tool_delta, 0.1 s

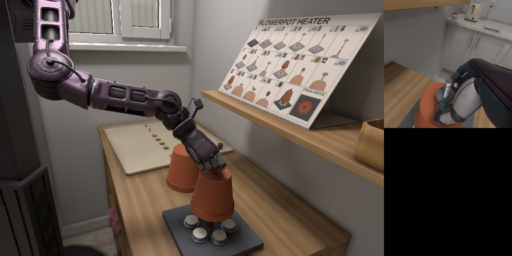R 80 313 535, 45 86 25, 49 -1 -87, 17, tips 14 16 91, 15 53 92, 5 37 54, -9 35 49, -18 34 44. Base. Camera 1319, 2 37 93, 100 -5 0

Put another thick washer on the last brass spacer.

R498500502500500500485t499502498i501494497m500500500r500500500l500500500 B500500500
